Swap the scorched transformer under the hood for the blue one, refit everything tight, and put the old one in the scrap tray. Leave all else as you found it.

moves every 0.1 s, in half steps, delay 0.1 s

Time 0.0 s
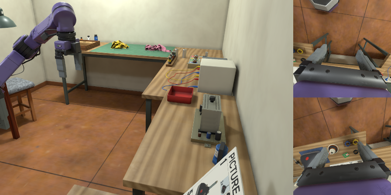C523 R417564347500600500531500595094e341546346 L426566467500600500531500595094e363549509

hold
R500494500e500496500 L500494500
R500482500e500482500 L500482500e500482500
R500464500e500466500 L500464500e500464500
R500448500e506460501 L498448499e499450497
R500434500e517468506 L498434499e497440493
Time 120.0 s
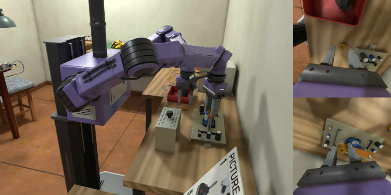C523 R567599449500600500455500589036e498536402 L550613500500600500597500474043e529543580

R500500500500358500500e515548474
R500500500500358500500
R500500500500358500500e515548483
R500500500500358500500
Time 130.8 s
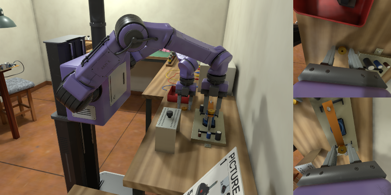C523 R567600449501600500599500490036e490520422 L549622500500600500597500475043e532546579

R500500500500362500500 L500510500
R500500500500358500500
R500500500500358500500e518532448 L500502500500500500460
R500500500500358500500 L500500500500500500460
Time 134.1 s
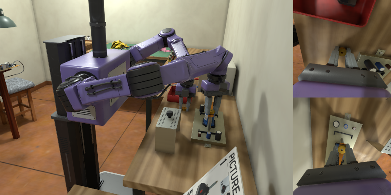C523 R567600448499600500400499505024e500544398 L549623500500600500597500475024e532547579

R499502502500642500500
R499502502500642500500e487458522
R499502502500642500500
R499502502500642500500e485458528
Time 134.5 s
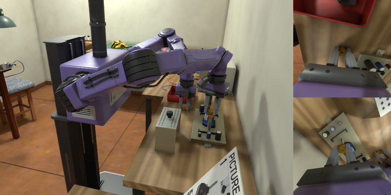C523 R567600448500600500438500579024e498537401 L549623500500600500597500475024e532547579

R499502502500642500500
R499502502500642500500e487460534
R499502502500642500500
R499502502500644500500
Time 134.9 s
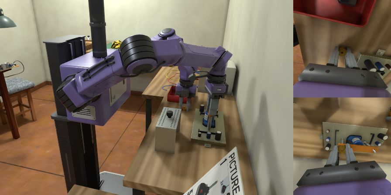C523 R567600448500600500529500596024e495529407 L549623500500600500597500475024e532547579

R499502502500644500500e485466545
R499502502500636500500
R499502502500608500500
R499502502500572500500
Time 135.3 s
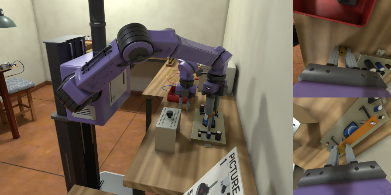C523 R567600448501600500588499547024e492524415 L549623500500600500597500475024e532547579

R499502502500540500500
hold
R500502500
hold
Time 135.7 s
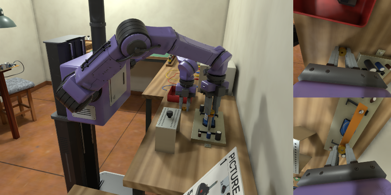C523 R567600449501600500595499533025e492523417 L549623500500600500597500475024e532547579

hold
R500502500502504501518
hold
hold
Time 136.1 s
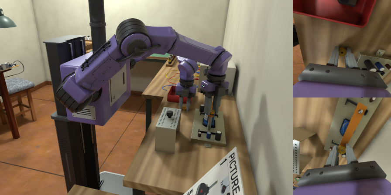C523 R567600449500600500595500531043e492523417 L549623500500600500597500475024e532547579

hold
R498488499500498500500
R497470498500492500500
R484460495500472500500 L500488500500496500500
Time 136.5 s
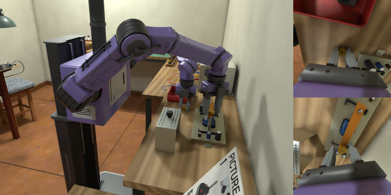C523 R567599448500600501595500531043e491522416 L550623500500600500597500475024e532547579

R465462488500440500500e475486457 L498470499500490500500
R445470483500408500500e467488431 L504438493500480500500
R433474476500384500500e463496415 L512408484500468500500
R425476473500372500500e460502411 L531392465500458500500
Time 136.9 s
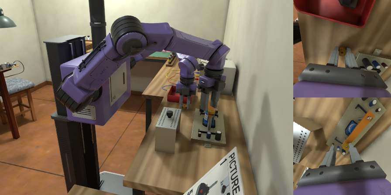C523 R560593447500600501576499565043e486520407 L550617499500600500598500483024e531543579

R423476472500366500500e459512410 L551398442500454500500
R423476472500366500500e459520412 L570412423500452500500
R425476473499366502500e462528416 L582422411500452500500
R423476472499366502500e464532420 L582432411500456500500
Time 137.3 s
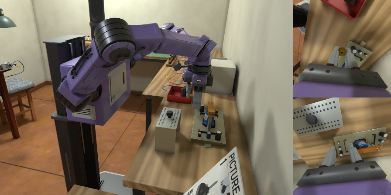C523 R546588441500600501497499600043e479523391 L561598487499600501599501514024e533537566

R423476472499364502500e464536424 L573442418498460499500
R422476474499366502500e463540429 L558466435499466497500
R426476476499370502500e466542437 L542496453499474497500
R434480479499384502500e469538446 L527518474499484497500
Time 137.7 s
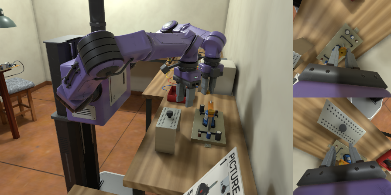C523 R534584437500600500433500574043e472530378 L571590476499600500594500533024e535535550

R446488481499404502500e475532459 L513528489498490499500
R462500486499432502500e484526472 L505524499
R478512494499462502500 L502516501500498500500
R489516498499484502500 L502508501
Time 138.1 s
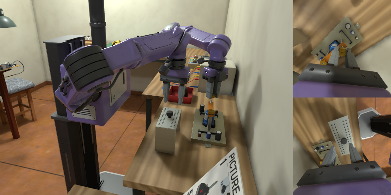C523 R525582434500600500404500529043e469535372 L573594474500600500592500539024e536537549

R496516500 L500506500
hold
R500504500
hold
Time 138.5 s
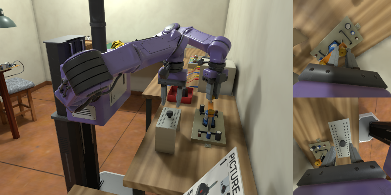C523 R524585434499600500403500525043e469535372 L574595473500600500592500539024e536537548

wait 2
L500502500
L499510502
L499518502
L500522500
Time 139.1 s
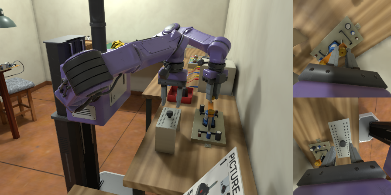C523 R524585434499600500403499525043e469535372 L574596474500600500592500539024e536538549

L500522500
L500514500
hold
hold
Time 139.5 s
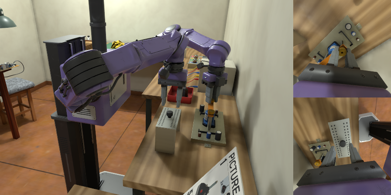C523 R524585434499600500403500525043e469535372 L574599474500600500592500539024e537539549

hold
L500506500500550500500
L500506500500598500500
L500506500500636500500
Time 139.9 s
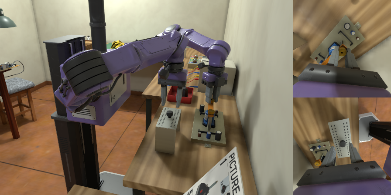C523 R524585434499600500403500525043e469535372 L574599474500600500600500506024e537539549

L500504500500646500500
L500504500500650500500
L500504500500650500500
L500504500500650500500
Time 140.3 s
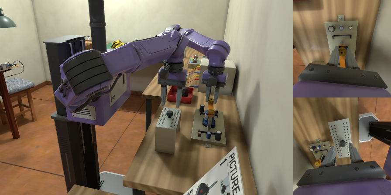C523 R524585434499600500403500525043e469535372 L573599474500600500575500434024e537539549

L500504500500650500500
L500504500500650500500
L500504500500652500500
L500504500500652500500
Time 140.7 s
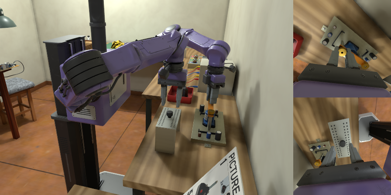C523 R524585434499600500403500525043e469535372 L573599474500600500485500401024e537539549

L500504500500650500500
L500504500500650500500
L500504500500650500500
L500504500500650500500
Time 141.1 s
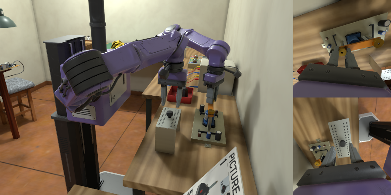C523 R524585434499600500403500525043e469535372 L573599474500600500420500441024e537539549

L500504500500650500500
L500504500500650500500
L500504500500652500500
L500504500500652500500
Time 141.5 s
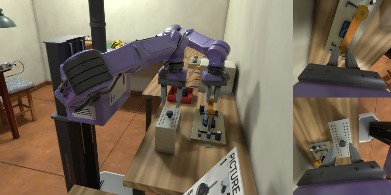C523 R524585434499600500403500525043e469535372 L574599474500600500403500525024e537539549

L500504500500650500500
L498504499500650500500
L498504499500650500500
L498504499500650500500
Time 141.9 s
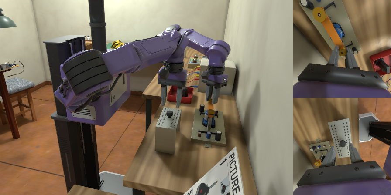C523 R524585434499600500403499525043e469535372 L574599474500600500470500595024e537539549

L498504499500642500500
L498504499500602500500
hold
hold
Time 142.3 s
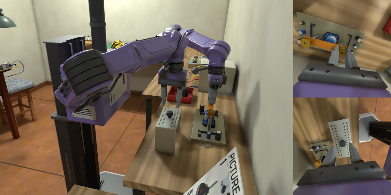C523 R524585434499600500403499525043e469535372 L574599474500600500524500597024e537539549

hold
L500504500500502500500
hold
hold
L500504500500500500512
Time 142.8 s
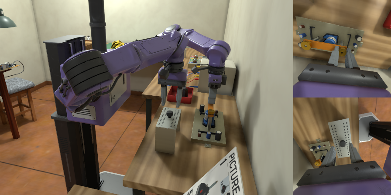C523 R524585434499600500403500525043e469535372 L574599474500600500525500597027e537539549

hold
hold
hold
L497498501500492500500
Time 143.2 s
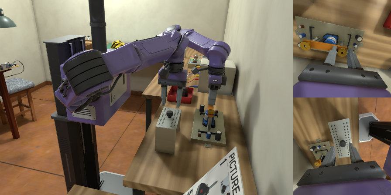C523 R524585434499600500403499525043e469535372 L574600474500600500525500597036e537539549

L498498499500454500500
L500498500500408500500
L500500500500376500500
L500500500500364500500
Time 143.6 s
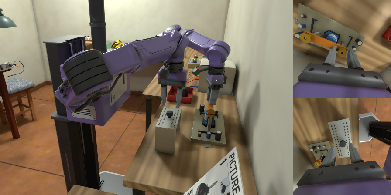C523 R524585434499600500403499525043e469535372 L574600474500600500482500598036e537539549

L500500500500360500500
L500500500500360500500
L500500500500360500500
L500500500500360500500
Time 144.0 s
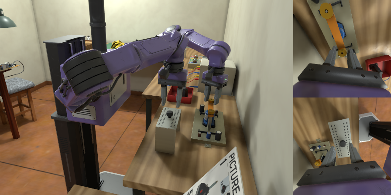C523 R524585434499600500403499525043e469535372 L574600473500600500415500552036e537539549

L500498500500358500500
L500498500500358500500
L500500500500360500500e497494501
L500500500500360500500
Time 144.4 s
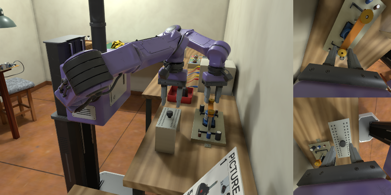C523 R524585434499600500403499525043e469535372 L574600473500600500408500461036e537539549

L500500500500360500500
L499498502500358500500
L499498502500358500500
L500498500500360500500
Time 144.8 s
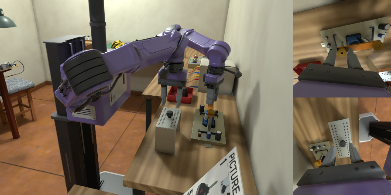C523 R524585434499600500403499525043e469535372 L574599474500600500469500405036e537539549

L500500500500360500500
L500500500500360500500
L500500500500360500500
L500500500502360501500
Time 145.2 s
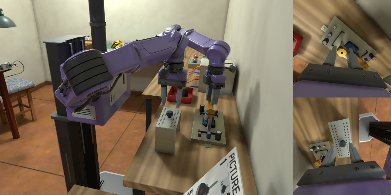C523 R524585434499600500403499525043e469535372 L574599474500600499540499409036e537539549

L500500500502358501500
L500500500502358501500
L500500500500358500500
L500500500500360500500
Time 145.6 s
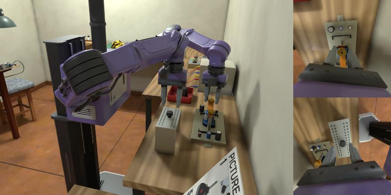C523 R524585434499600500403499525043e469535372 L574599474500600500595500470036e537539549

L499500502500360500500
L499498502500368500500
L498498499500406500500
L498498499500450500464
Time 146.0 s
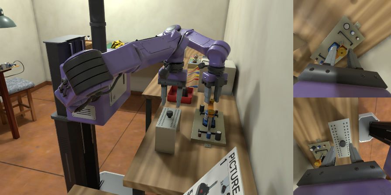C523 R524585434499600500403499525043e469535372 L574599474500600500588500548036e537539549

hold
L500500500
hold
L500500500500508500500
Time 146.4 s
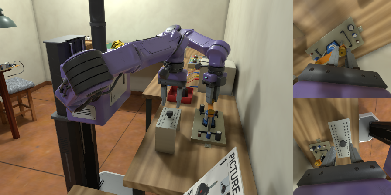C523 R524585434499600500403499525043e469535372 L574599474500600500586500551024e537539549

L500500500500548500500
L500500500500592500500
L500500500500626500500
L500500500500638500500
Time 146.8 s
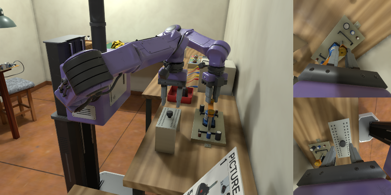C523 R524585434499600500403499525043e469535372 L574599474500600500600500510024e537539549

L500500500500640500500
L500500500500640500500
L500500500500640500500
L500500500500640500500
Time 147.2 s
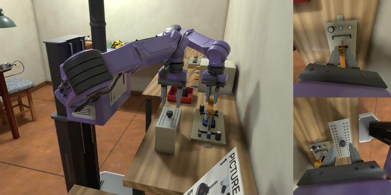C523 R524585434499600500403499525043e469535372 L574599474500600500574500432024e537539549

L500500500500640500500
L500500500500642500500
L500502500500642500500
L500502500500642500500
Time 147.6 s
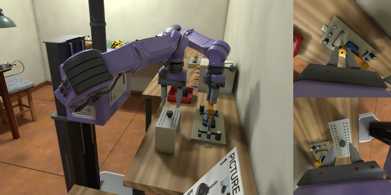C523 R524585434499600500403499525043e469535372 L573599474500600500488500401024e537539549

L500502500500640500500
L500502500500640500500
L500502500500640500500
L500502500500642500500
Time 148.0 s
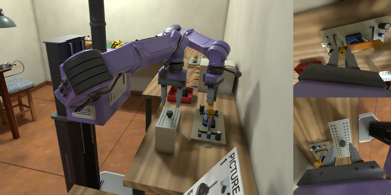C523 R524585434499600500403500525043e469535372 L574599474500600500418500443024e537539549

L500502500500642500500
L500502500500642500500
L500502500500640500500
L500502500500640500500
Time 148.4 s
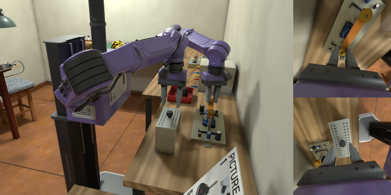C523 R524585434499600500403499525043e469535372 L574599474500600500401500514024e537539549

L500502500500640500500
L500502500500642500500
L500502500500642500500
L500502500500640500500
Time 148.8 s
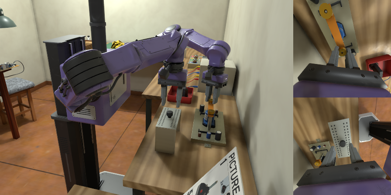C523 R524585434499600500403499525043e469535372 L574599474500600500445500583024e537539549

L500502500500640500500
L500502500500632500500
L500502500500594500500
L500502500500550500500
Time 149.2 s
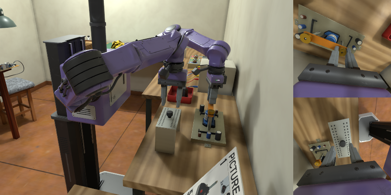C523 R524585434499600500403500525043e469535372 L574599474500600500518500598024e537539549

hold
hold
hold
L500502500500498500512
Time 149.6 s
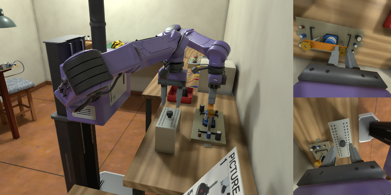C523 R524585434499600500403500525043e469535372 L574599474500600500526500597024e537539549

hold
hold
L500500500500500500500
L500498500500492500500
L500498500500454500500
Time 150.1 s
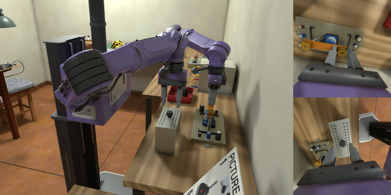C523 R524585434499600500403499525043e469535372 L574600474500600500525500597036e537539549

L500500500500408500500
L500500500500376500500
L500500500500364500500
L500500500500360500500
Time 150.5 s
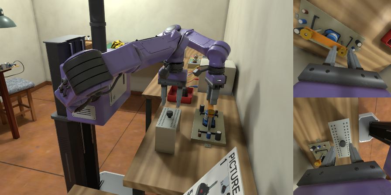C523 R524585434499600500403499525043e469535372 L574600474500600500462500593036e537539549

L500500500500358500500
L500500500500358500500
L500498500500360500500
L499500502500360500500
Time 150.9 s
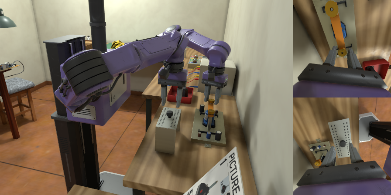C523 R524585434499600500403499525043e469535372 L574600474500600500406500533036e537540549

L499500502500360500500e497494501
L498500499500360500500
L498498499500360500500
L500500500500358500500
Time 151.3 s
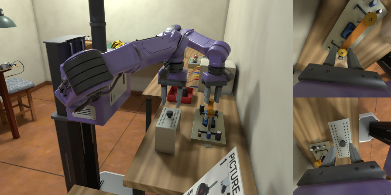C523 R524585434499600500403499525043e469535372 L574600474500600500408500461036e537539549

L500500500500358500500
L500500500500358500500
L500500500500360500500
L500500500500360500500
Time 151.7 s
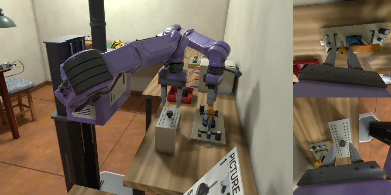C523 R524585434499600500403499525043e469535372 L574600474500600500479500402036e537539549

L500500500500360500500
L500500500502360501500
L500500500502360501500
L500500500502360501500
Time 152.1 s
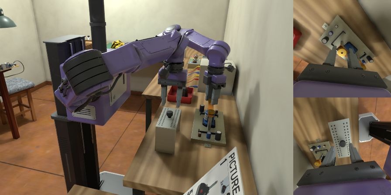C523 R524585434499600500403499525043e469535372 L574600474500600500550500413036e537539549

L500500500500358500500
L499498502500358500500
L499498502500358500500
L500500500500360500500
